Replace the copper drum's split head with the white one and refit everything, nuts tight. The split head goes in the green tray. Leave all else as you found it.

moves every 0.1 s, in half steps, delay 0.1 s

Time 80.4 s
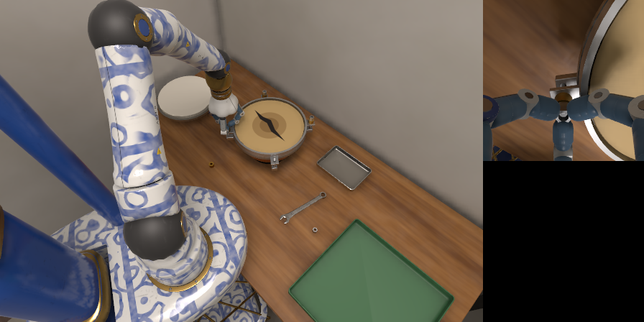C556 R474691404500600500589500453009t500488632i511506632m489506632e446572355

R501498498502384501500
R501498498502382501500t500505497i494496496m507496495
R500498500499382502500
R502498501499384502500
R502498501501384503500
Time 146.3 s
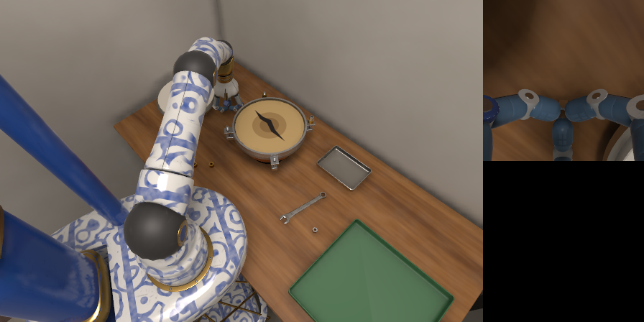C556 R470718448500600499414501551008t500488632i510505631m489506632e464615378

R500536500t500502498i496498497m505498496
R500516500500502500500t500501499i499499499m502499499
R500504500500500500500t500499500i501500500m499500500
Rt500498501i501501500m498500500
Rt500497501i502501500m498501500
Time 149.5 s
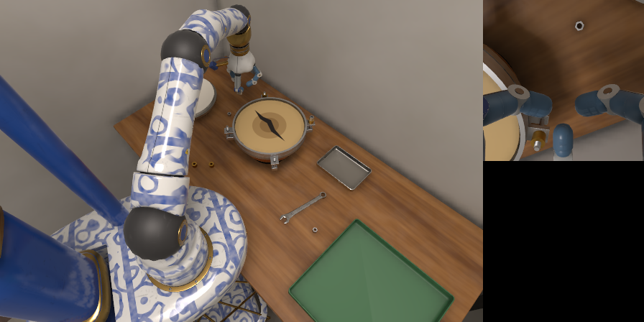C556 R491683444500600500543500590023t500480632i518510633m483510633e466597372

R583490486500582500500
R563508491500564500500
R541520494498544499500
R518516497500522500500
hold
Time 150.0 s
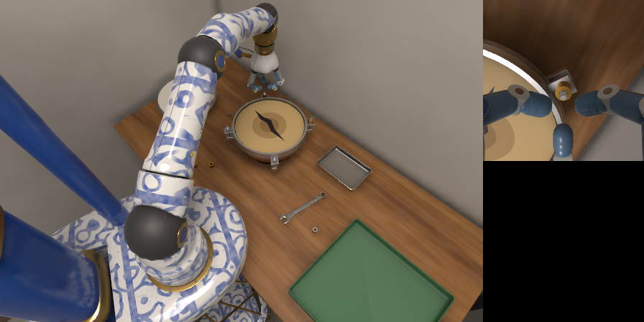C556 R506684442500600500582500557023t500480632i518510633m483510633e471601372

hold
hold
R498520499
R497538498498500499500t500503500i497499500m502499500
R497540501t500505500i496498500m504498500
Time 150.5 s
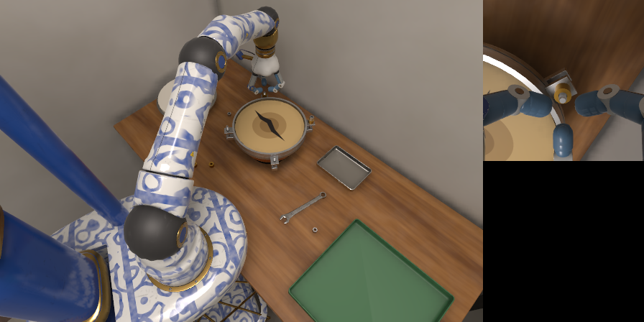C556 R506687442500600500583500556023t500480632i517510633m483510633e472602372

R499530502i496498500m504498500
R501516498t500504500i496498500m504498500
Rt500504500i496498500m504498500
R500500500t500498500i499500500m502499500
Rt500501498i497498497m503498497
R500500500t500502498i495497496m504497496
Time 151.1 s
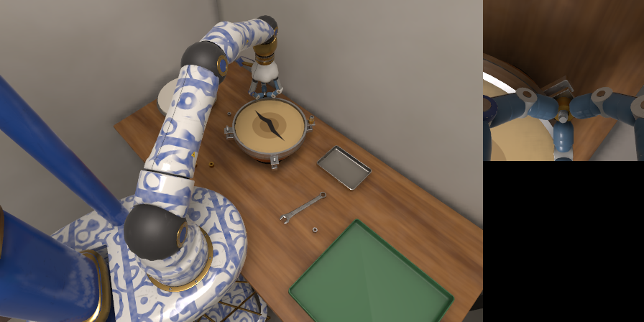C556 R506693442500600500583500556014t500485632i513507633m487507633e472605373

R498490499t500504498
R498480499t500503499i496498498m504498498
R500474500
R498470499t500504498i495497497m505497497
R486464496
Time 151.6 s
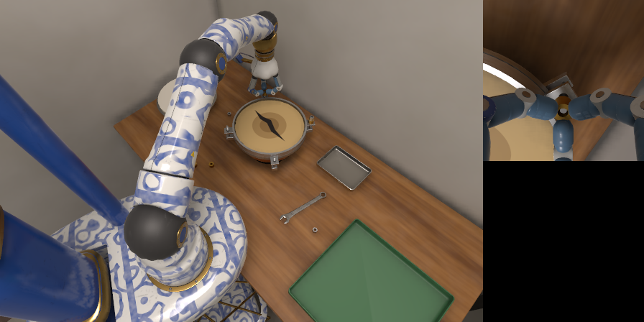C556 R505688442500600500583500556012t500486632i512507632m488507632e472603373

R468462495t500504497m506497496
R440476492500502500500
R418494489
R407512484498502499500
R405524483498504499500e439476494
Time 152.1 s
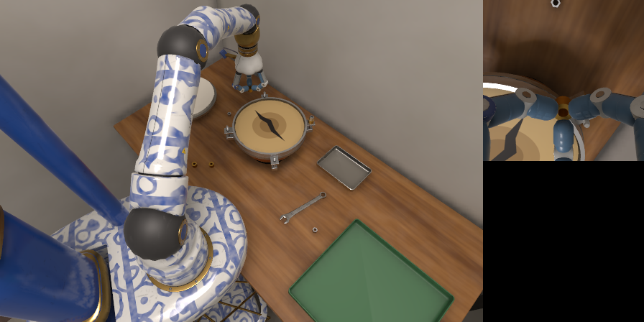C556 R488684439501600500583500555012t500486632i512507632m488507632e461592370

R407538484e443488498
R418552486500502500500e454500503
R428566488499504502500e463514508
R437578488e470526512
R454586491502502501500t500505497i494496496m506495496e477538519
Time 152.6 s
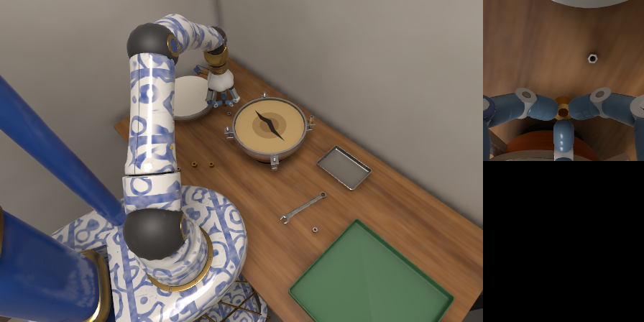C556 R468697436500600499585500553012t500486632i512507632m488507632e450592370

R469588493502502501500i493495495m507495495
R481580496500502500500t500506496i492495494m507494494
R492568498
R497550498502502501500
R498532499t500505497i494496496m506496496
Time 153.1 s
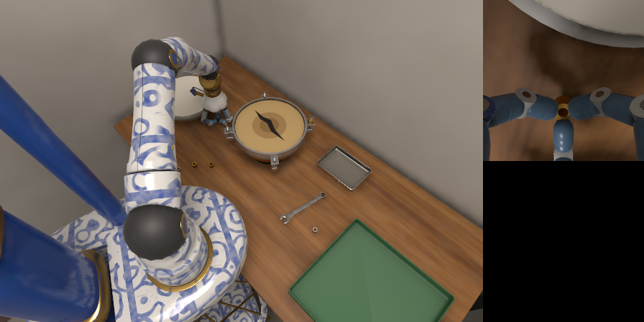C556 R461719435500600499586500551012t500486632i512506632m488507632e446604376

R500514500t500502499i498499499m502498499
Rt500499500i501500500m500501500
Ri501501500m499501500
Rt500498500i502501500m498502500
Rt500497500i503502501m497502500
